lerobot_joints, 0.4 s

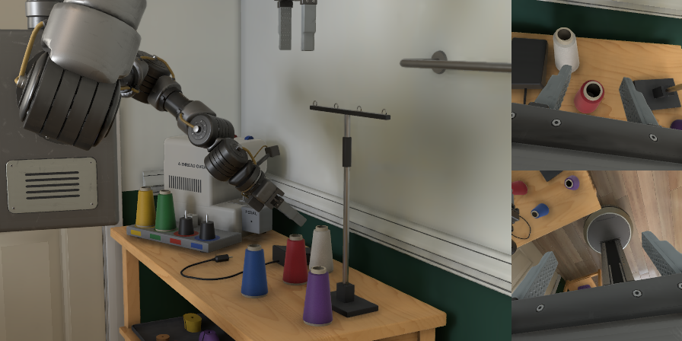R joints 158 -11 -135 83 -28 72 -161, 457 26 539, 0 0 -100, 0 -100 0, 110. L joints 91 62 -123 119 -17 -48 -62, 573 369 153, 76 -1 -65, -1 -100 1, 63. Torso joints 787. Base. Camera 40 -1218 544, 26 95 -17, 96 -27 0
{"right_j1.pos": 158.0, "right_j2.pos": -10.9, "right_j3.pos": -134.7, "right_j4.pos": 82.8, "right_j5.pos": -27.8, "right_j6.pos": 72.2, "right_j7.pos": -160.9, "right_grip.pos": 100, "left_j1.pos": 90.9, "left_j2.pos": 62.5, "left_j3.pos": -122.7, "left_j4.pos": 119.1, "left_j5.pos": -17.0, "left_j6.pos": -48.0, "left_j7.pos": -62.3, "left_grip.pos": 58, "t1.pos": 786.9, "forward.pos": 0.0, "left.pos": 0.0, "turn_left.pos": 0.0}

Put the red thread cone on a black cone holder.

{"right_j1.pos": 157.9, "right_j2.pos": -10.8, "right_j3.pos": -134.8, "right_j4.pos": 82.9, "right_j5.pos": -27.8, "right_j6.pos": 72.0, "right_j7.pos": -160.9, "right_grip.pos": 100, "left_j1.pos": 87.7, "left_j2.pos": 62.1, "left_j3.pos": -122.1, "left_j4.pos": 117.8, "left_j5.pos": -12.4, "left_j6.pos": -48.3, "left_j7.pos": -66.9, "left_grip.pos": 58, "t1.pos": 787.9, "forward.pos": 0.0, "left.pos": 0.0, "turn_left.pos": 0.0}
